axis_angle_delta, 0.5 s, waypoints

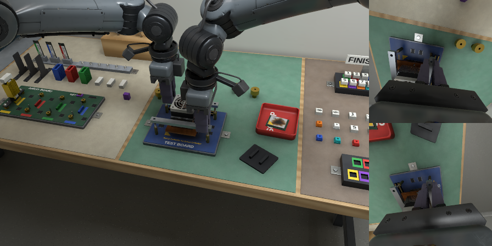R 233 -56 68, 0 0 -100, -100 -1 0, 13. L 320 59 68, 0 0 -100, 100 1 0, 13. Base. Camera -335 -205 608, 70 24 -67, 28 -96 -6

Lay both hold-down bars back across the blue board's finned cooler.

right position: 0.0 0.0 -1.1; gripper: 0.0
left position: 0.0 0.0 -1.1; gripper: 0.0
